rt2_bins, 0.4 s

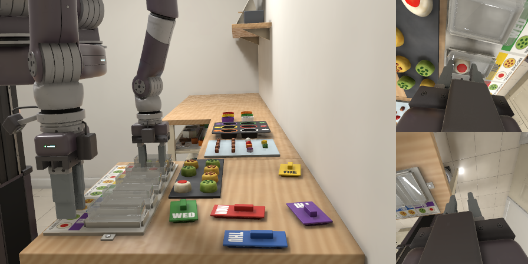R 225 -369 108, 0 0 -100, 0 -100 0, 28. L 259 97 40, 1 -1 -100, -100 -1 -1, 41. Base. Camera 487 -948 330, -9 98 -18, 100 9 -4

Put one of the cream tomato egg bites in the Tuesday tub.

0 128 128 128 128 128 128 178 128 128 133 129 128 127 143 128 128 128
